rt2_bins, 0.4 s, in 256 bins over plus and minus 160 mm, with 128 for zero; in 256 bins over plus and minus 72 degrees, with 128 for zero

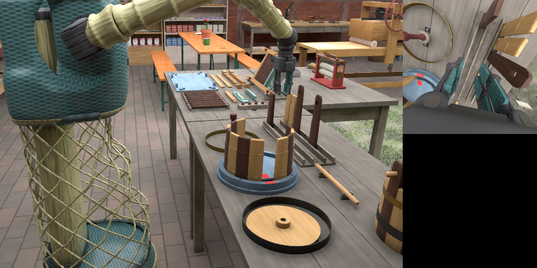R 868 -7 239, -1 -1 -100, 99 13 -1, 34. Base. Camera 329 -1619 666, 10 93 -36, 99 -11 1

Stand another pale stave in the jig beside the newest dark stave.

0 162 190 129 127 128 129 178 128 128 128
